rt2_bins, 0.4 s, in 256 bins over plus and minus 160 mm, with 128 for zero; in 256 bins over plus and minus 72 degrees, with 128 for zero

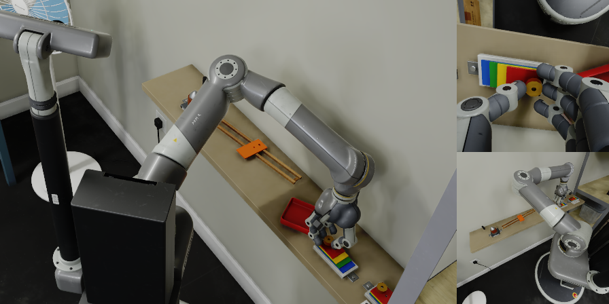R 170 -473 936, 0 -1 -100, 62 78 -1, 21, tips 0 -21 176, 30 14 176, 0 23 178, -30 13 176. Base. Camera -862 -268 2268, 69 6 -72, 17 -98 8

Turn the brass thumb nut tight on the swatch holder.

0 128 128 128 129 128 101 206 128 121 129 128 133 128 128 135 129 128 133 128 128 128 128
